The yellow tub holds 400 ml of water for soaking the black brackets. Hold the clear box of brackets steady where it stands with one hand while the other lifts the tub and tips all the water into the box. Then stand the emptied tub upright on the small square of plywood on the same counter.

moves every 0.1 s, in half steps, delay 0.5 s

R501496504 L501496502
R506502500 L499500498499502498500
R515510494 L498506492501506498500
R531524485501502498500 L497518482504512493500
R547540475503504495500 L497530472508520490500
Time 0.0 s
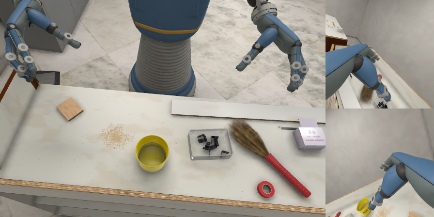C559 R419641385573542446450478416154t526483696i537667699m507668700r478668694e348585544 L600651380462550422413509548154t526517696i537333699m507332700r478331694e678578501

R563556466504504493500 L495542460509526487500
R576566459504504491500 L493550452510530485500
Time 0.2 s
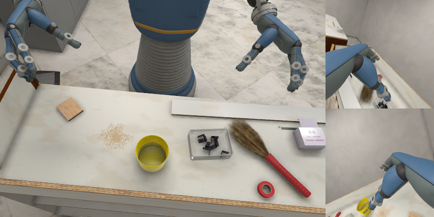C559 R419641385573542446450478416154t526483696i537667699m507668700r478668694e348585544 L600651380462550422413509548154t526517696i537333699m507332700r478331694e678578501

R583572455504506491500 L490554449512532482500
R583576455504506491500 L488556449511534480500
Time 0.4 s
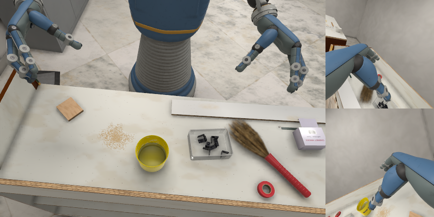C559 R420643384573542446450478416154t526483696i537667699m507668700r478668694e349585543 L599652379461551423414510550154t526517696i537333699m507332700r478331694e678578501

R583576455502506491500 L487556452511534480500
R583574455502506491500 L486558454511534480500
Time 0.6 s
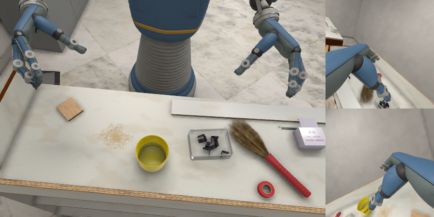C559 R425647382573541445449480417154t526483696i537667698m507668700r478668694e351584538 L598655376458554427418512556154t526517696i537333698m507332700r478331694e678578501

R583576455504506491500 L482558455511532480500
R581576455504508493500 L480558456511532480500
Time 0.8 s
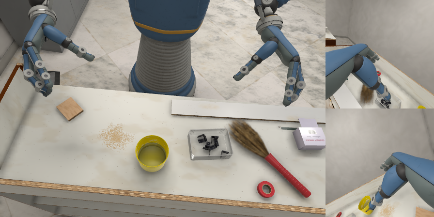C559 R432653378574540445447483417154t526483696i537667698m507668700r478668694e354584530 L597661371454558433424513564154t526517696i537333698m507332700r478331694e678579500

R581576455504506493500 L478560456509532481500
R579578456504506491500 L476562459509532481500
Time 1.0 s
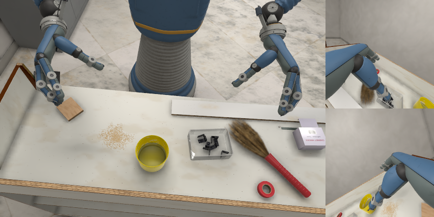C559 R439660373574538444445485418154t526483696i537667698m507668700r478668694e359585520 L596666367450564441433515573154t526517696i537333698m507332700r478331694e676578498

R579578456504506491500 L476564463509532481500
R577582456504508491500 L472564466509530479500
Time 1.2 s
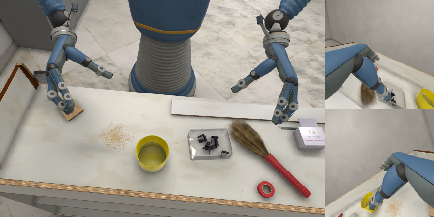C559 R447667369574537444444487418154t526483696i537667698m507668700r478668694e364588510 L594672363448569450443515580154t526517696i537333698m507332700r478331694e674578495

R573582455504508493500 L469564469509530479500
R571586456504508493500 L465564472509530479500
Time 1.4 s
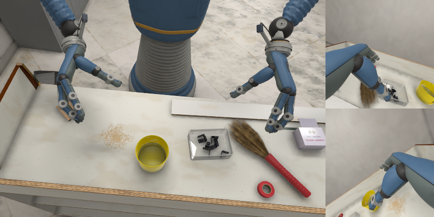C559 R454674364574536443442490419154t526483696i537667698m507668700r478668694e370591501 L592678359447574458453515587154t526517696i537333698m507332700r478331694e670577491

R564582460504506493500 L465562476507528481500
R555578464 L464560483505522486500
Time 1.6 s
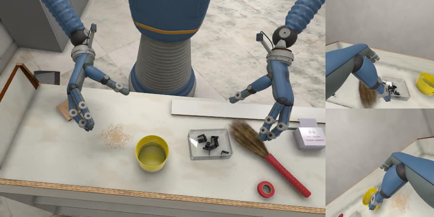C559 R461681360574534442441493420154t526483696i537667698m507668700r478668694e376596493 L590685355447578467463514592154t526517696i537333698m507332700r478331694e666577486

R538562473501504498500 L468552490501514489500
R524546483 L476540496
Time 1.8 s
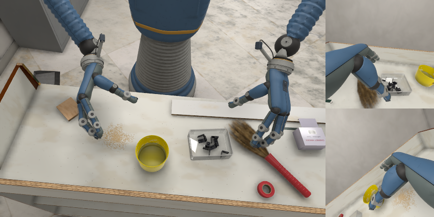C559 R468688356574533441439495421154t526483696i537667698m507668700r478668694e382602486 L588691353448582476474512596154t526517696i537333698m507332700r478331694e661578480

R512526492 L484524500
hold
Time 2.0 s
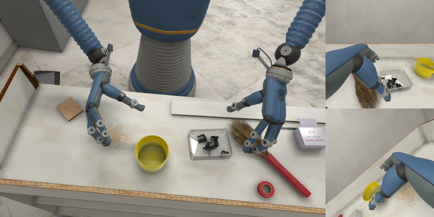C559 R475696351574532440438498422154t526483696i537667698m507668700r478668694e389608480 L585698350451586484485510598154t526517696i537333698m507332700r478331694e655579474

hold
R496496501
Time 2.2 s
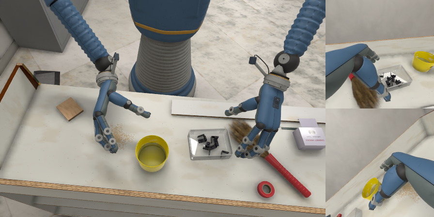C559 R480703348574531440437500422154t526483696i537667698m507668700r478668694e395615475 L582703349454588490493508599154t526517696i537333698m507332700r478331694e650581469

hold
hold
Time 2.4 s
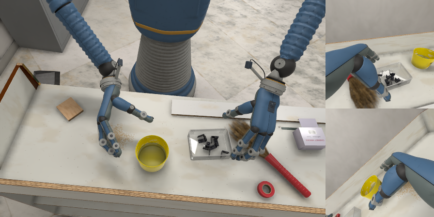C559 R482708346574531440437500422154t526483696i537667698m507668700r478668694e398619473 L580707348455589491495508600154t526517696i537333698m507332700r478331694e648584467

hold
hold
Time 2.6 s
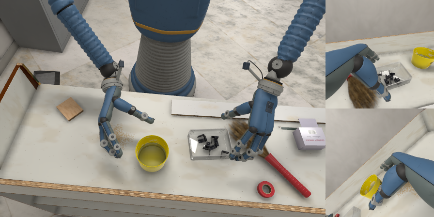C559 R483709346574531440437500423154t526483696i537667698m507668700r478668694e400621472 L580708348455589490495509599154t526517696i537333698m507332700r478331694e648585466

R497492503 L497492505
hold
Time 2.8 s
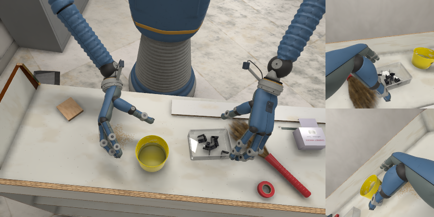C559 R483709346573531440436500423154t526483696i537667698m507668700r478668694e400620472 L580708348455589490494509599154t526517696i537333698m507332700r478331694e648585466

hold
R497496505 L499494502
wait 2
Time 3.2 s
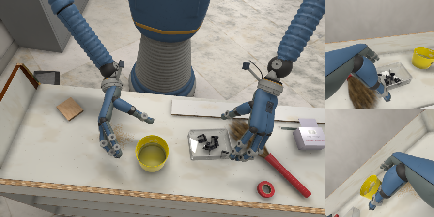C559 R482709346573531440436500423154t526483696i537667698m507668700r478668694e400620472 L580708348455589490494509599154t526517696i537333698m507332700r478331694e648585466

R505500497 L496502501
R515504488 L492510500
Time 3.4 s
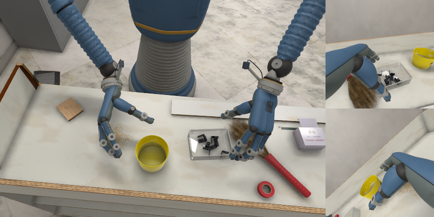C559 R482708346573531439436500423154t526483696i537667698m507668700r478668694e400620472 L580708348455589489494509599154t526517696i537333698m507332700r478331694e648585466

R531512475 L485522498
R542516464 L480532495
R550518455 L476540494
R553520452 L476544494
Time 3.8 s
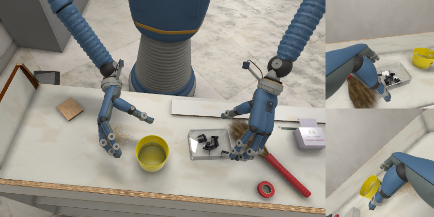C559 R482708346573531439436500423154t526483696i537667698m507668700r478668694e400620472 L580708348455589490494509599154t526517696i537333698m507332700r478331694e648585466

R552520455 L478540494
R547518460 L480534495
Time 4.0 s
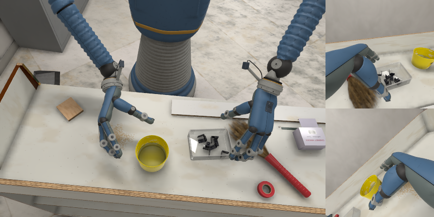C559 R483709345573531440437500423154t526483696i537667698m507668700r478668694e401620471 L579709348455589490494509599154t526517696i537333698m507332700r478331694e648585466

R539512469 L482526496
R531508475 L485520498
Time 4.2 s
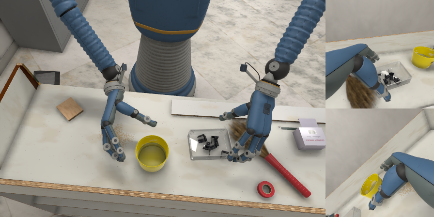C559 R487710342574531440437500422154t526483696i537667698m507668700r478668694e405623470 L578712348455589490494509599154t526517696i537333698m507332700r478331694e647587464

R521504484 L489514499
R514502490 L492508500
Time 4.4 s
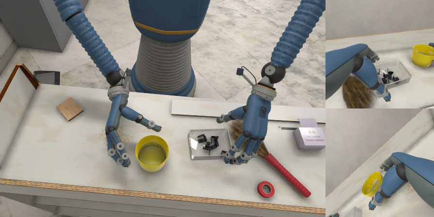C559 R492713337574531440437500422154t526483696i537667698m507668700r478668694e410626467 L576716347455589490495508600154t526517696i537333698m507332700r478331694e646591462

R505500497 L494502502
hold
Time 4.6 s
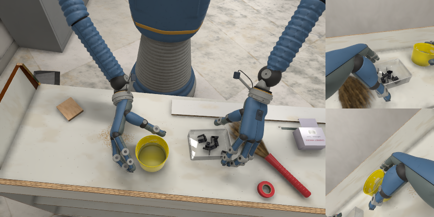C559 R496715333574531441437500422154t526483696i537667698m507668700r478668694e415630466 L574720346455589490495508599154t526517696i537333698m507332700r478331694e645594460

hold
hold
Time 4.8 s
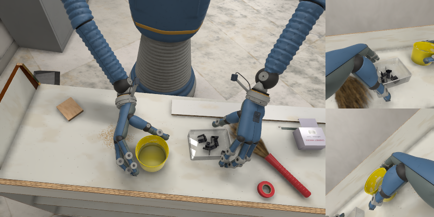C559 R499716330574531440437500422154t526483696i537667698m507668700r478668694e419632465 L573722345455589490494508599154t526517696i537333698m507332700r478331694e644596459

Rt500504501i500496501m500496500r500496500 Lt500496501i500504501m500504500r500504500
Rm500495500r500495500 Lm500505500r500505500
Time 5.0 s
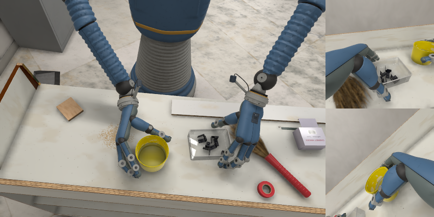C559 R501717329574531440437500422154t526483696i537667698m507668700r478668694e422633464 L572723345455589490494509599154t526517696i537333698m507332700r478331694e644597458

Ri500495501m500495500r500495500 Li500505501m500505500r500505500
Rt500508501i500494500m500495500r500495500 Lt500492501i500506500m500505500r500505500
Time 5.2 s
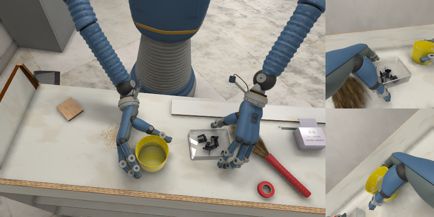C559 R501717329573531440437500423154t526483696i537667698m507668700r478668694e422633464 L572724345455589490494509599154t526517696i537333698m507332700r478331694e644598458

Rm500495500r500495500 Lm500505500r500505500
Rt500501500i500496500m500495500r500495500 Li500504500m500505500r500505500
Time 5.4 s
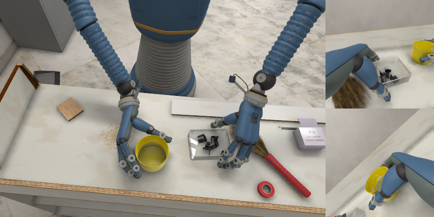C559 R501717329573531440436500423154t526483696i537667699m507668700r478668694e422633464 L572724345455589489494509599154t526517696i537333699m507332700r478332694e644598458

Ri500495500m500495500r500495500 Lt499496500i500505500m500505500r500505500
Ri500495500m500495500r500495500 Li500505500m500505500r500505500
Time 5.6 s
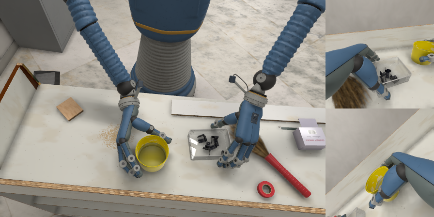C559 R501717329573531440436500423151t527486697i537663700m507664700r478664694e423633464 L572724345455589489494509599151t527514697i537337700m507336699r478336694e644598458

R499496502i500496500m500495500r500495500 Lt500497500i500504500m500505500r500505500
Ri500495500m500495500r500495500 Lt500497500i500505500m500505500r500505500
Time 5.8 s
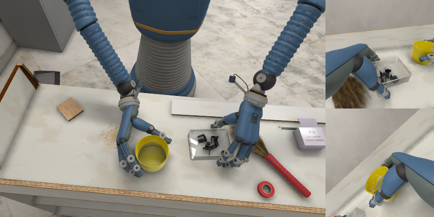C559 R501717329573531440436500423143t527491698i537658700m507661699r478661694e423633464 L572724345455589490494509599142t527509698i537342700m507339699r478339694e644598458

Ri500495500m500495500r500495500 Lt500497500i500505500m500505500r500505500
Ri500495500m500495500r500495500 Lt500497500i500505500m500505500r500505500
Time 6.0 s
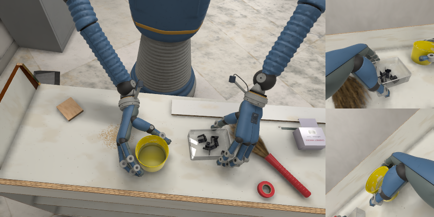C559 R501717329573531439436500423140t527491698i537656700m507658699r478658694e423633464 L572724345455589490494509599137t527506698i537344700m507343699r478342694e644598458

Ri500495500m500495500r500495500 Lt500497500i500505500m500505500r500505500
Ri500495500m500495500r500495500 Lt500502500i500505500m500505500r500505500
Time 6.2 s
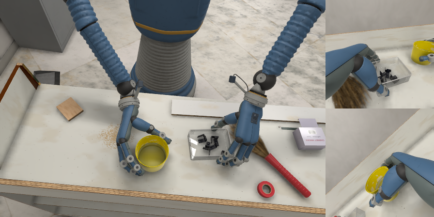C559 R501717329573531439436500423138t527489698i537652700m507654699r478654694e423633464 L572724345455589490494509599130t526503698i537348700m507346699r478345694e644598458

Ri500495500m500495500r500495500 Li501500500m500505500r500505500
Ri500495500m500495500r500495500 Li500499500m500505500r500505500
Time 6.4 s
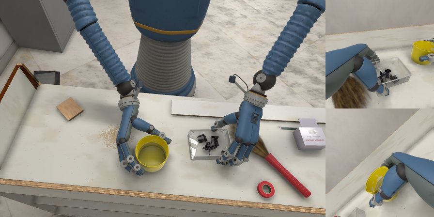C559 R501717329573531439436500423135t527489698i537649700m507651699r478651694e423633464 L572724345455589490494509599125t526501698i537351700m507349699r478349694e644598458

Ri500495500m500495500r500495500 Lt500501500m500505500r500505500
Ri500501500m500495500r500495500 Lt500497500i500503500m500501500
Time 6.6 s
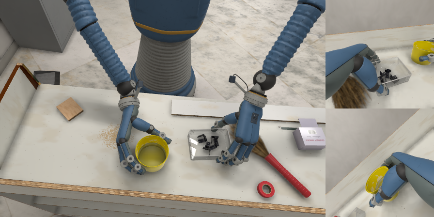C559 R501717329573531439436500423132t527489698i537646700m507648699r478648694e423633464 L572724345455589490494509599121t526500698i537354700m507352699r478352693e644598458

Ri500501500m500495500r500495500 Lt500487502i500508501m500502500
Rm500495500r500495500 Lt501478502i500513501m500504500r500503500
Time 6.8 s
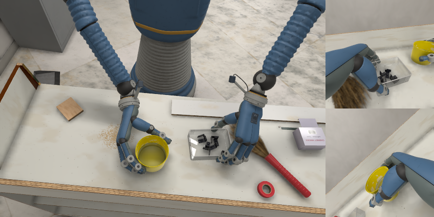C559 R501717329573531439436500423128t527489698i537642700m507645699r478645694e423633464 L572724345455589490494509599120t526501698i537356700m507356699r478355693e644598458

Rt500510502i500495500m500498500 Lt501476501i500512500m500506499r500504500
Rt500520503i500490500m500497499 Li500512500m500507499
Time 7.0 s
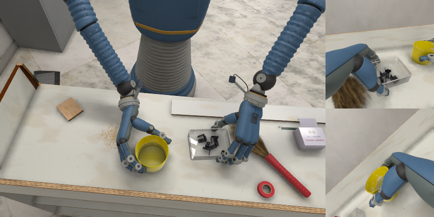C559 R501717329573531439436500423126t527489698i537641700m507641699r478641693e423633464 L572724345455589490494509599120t526502698i537355700m507358699r478358693e644598458

Rt500527504i500486500m500495499r500497500 L501496502500500500500t500478501
Rt500523503m500493499r500496500 Li500512500r500504500
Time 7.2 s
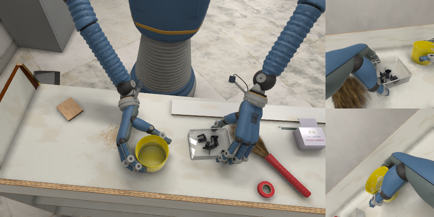C559 R501717329573531440436500423125t527489698i537641700m507639699r478638693e423633464 L572724345455589490494509599118t526502698i537357700m507359699r478360693e644598458

Rt500522502i500485500m500491499
Rt500521502i500484500
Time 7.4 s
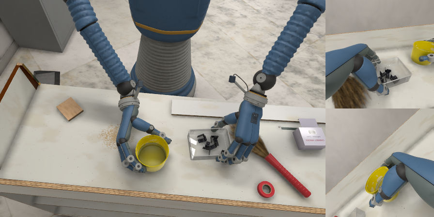C559 R501717329573531439436500423124t527489698i537641700m507637700r478636694e423633464 L572724345455589490494509599115t527499699i537358700m507359700r478360693e644598458

hold
Rm500491499r500495500
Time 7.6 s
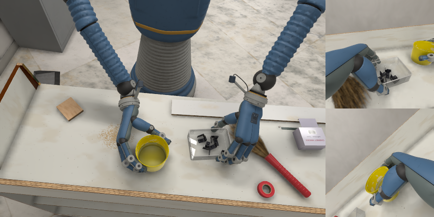C559 R501717329573531439436500423118t527495699i537639700m507638699r478636694e423633464 L572724345455589490494509599115t527499699i537358700m507359699r478360693e644598458

R499494502
R499486502
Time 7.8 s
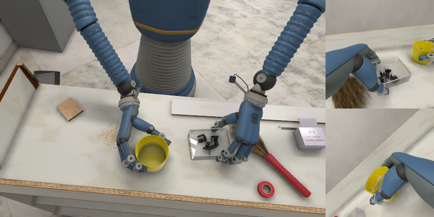C559 R501717329573531439436499423117t527496699i537639700m507638699r478636694e423633464 L572724345455589490494509599115t527499699i537358700m507359699r478360693e644598458

R499476502
R501456502499500502500
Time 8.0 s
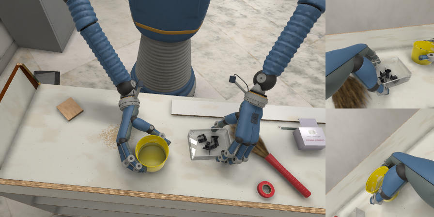C559 R501717329573531439436499423115t527497699i537639700m507638699r478636694e423633464 L572724345455589490494509599115t527499699i537358700m507359699r478360693e644598458

R505436503498498507500
R521418507496498516500
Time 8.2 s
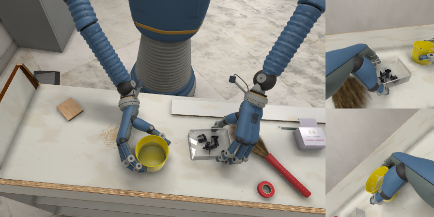C559 R501717329573531439436499423115t527497699i537639700m507638699r478636694e423633464 L572724345455589490494509599115t527499699i537358700m507359699r478360693e644598458

R540412510494496524500
R570424514492496531500 Lt498478501m500506500r500504500
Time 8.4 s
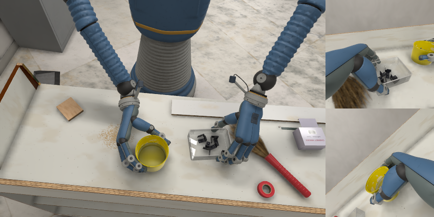C559 R501717329573531439436500423115t527497699i537639700m507638699r478636694e423633464 L572724345455589490494509599115t527499699i537358700m507359699r478360693e644598458

R592442517491496536500
R605468521493494535500
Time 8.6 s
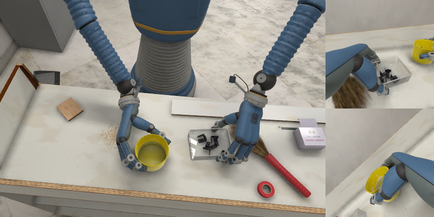C559 R501714329573531439436499423115t527497699i536639700m507638699r478636694e422631464 L572724345455589490494509599115t527499699i537358700m507359699r478360693e644598458

R603482522492496533500
R588492520493496529500
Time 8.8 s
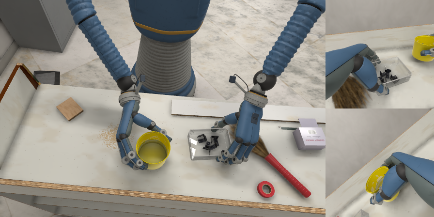C559 R503707329572534439437495423115t527497699i536639700m507638699r478636694e422625464 L572724345455589490494509599115t527499699i537358700m507359699r478360693e644598458

R573494518494498524500
R551494511496498518500
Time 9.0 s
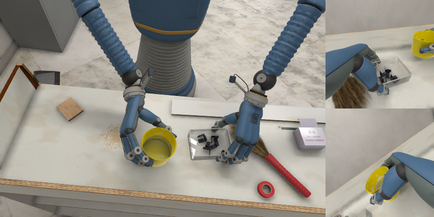C559 R509701330569539439439487422115t527497699i536639700m507638699r478636694e427617463 L572724345455589490494509599115t526499699i537358700m507359699r478360693e644598458

R534494510497498511500t499520502
R516494506 L497496503
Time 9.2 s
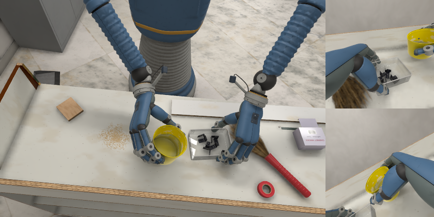C559 R518699332565545439442478422115t527497699i536639700m507638699r478636694e436612462 L572724345455589490494509599115t526499699i537358700m507359699r478360693e644598458

hold
hold
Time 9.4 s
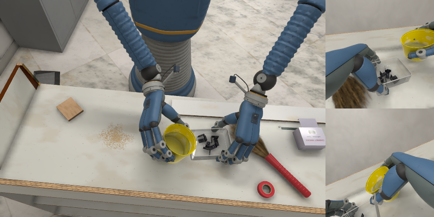C559 R526700333561550439445472422115t527497699i536639700m507637699r478636694e445609462 L572724345455589490494509599115t526499699i537358700m507359699r478360693e644598458

hold
R499496504500498506500
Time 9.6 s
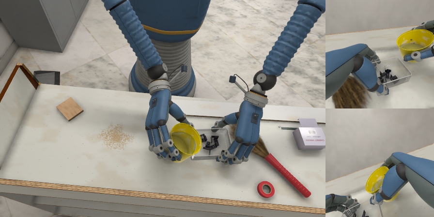C559 R531700334559552438447468422115t527497699i536639700m507637699r478636694e451608462 L572724345455589490494509599115t526499699i537358700m507359699r478360693e644598458

R501500504497498513500
R505500505494498522500 L499496502
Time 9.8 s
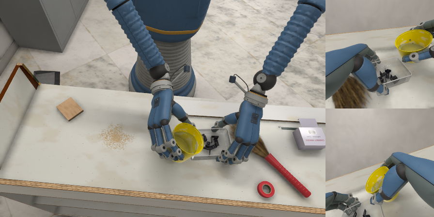C559 R532700334558553438447467422115t526497698i536638700m507637699r478636694e453608462 L572724345455589490494509599115t526499699i537358700m507359699r478360693e644598458

R507498504491498527500
R512494505490498532500
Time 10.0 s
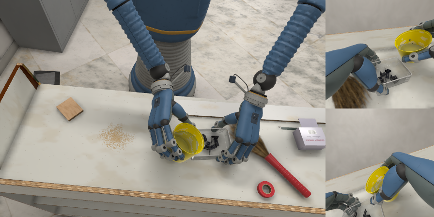C559 R532700334558553438447467422115t526497698i536638700m507637699r478636694e453608462 L572724345455589490494509599115t526499699i537358700m507359699r478360693e644598458

R512492505490498532500e540512502
R512492505492498531500e522520498
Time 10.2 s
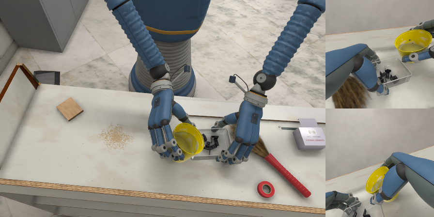C559 R532700334558553438448466422115t526497698i536638700m507637699r478636694e453608462 L572724345455589490494509599115t526499699i537358700m507359699r478360693e644598458

R507492504493498527500e512522497
R507492504494498522500e516520498
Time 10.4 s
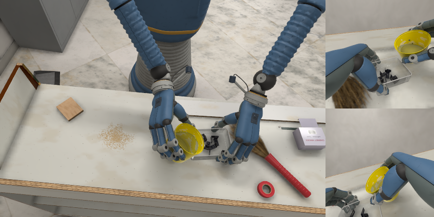C559 R533701334555556438452460422115t526497698i536638700m507637699r478636694e455608463 L572724345455589490494509599115t526499699i537358700m507359699r478360693e644598458

R505492505495498518500e514518498
R507492504494498516500e512524497
